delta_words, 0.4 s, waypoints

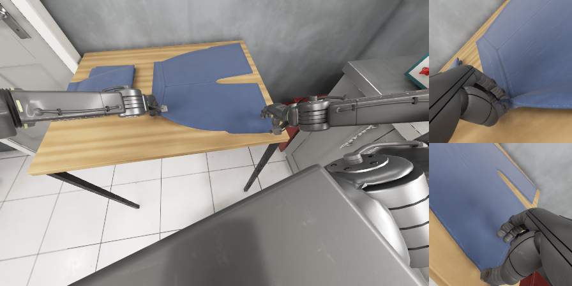R 193 457 359, -3 99 10, -30 -10 95, 50, tips 12 8 105, 18 70 105, 3 71 105, -10 71 102, -23 73 92. L -228 469 418, -1 100 9, 16 9 -98, 0, tips 14 -41 101, 19 -51 106, 5 -47 105, -11 -42 102, -24 -43 92. Base. Camera 484, 0 86 52, 100 0 0

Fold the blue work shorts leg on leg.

R down 10 open 1t500500500i499500500m500500500r500500500l500500501 L down 1 tipaway 0t505472481i497526488m499510495r500501500l500500500
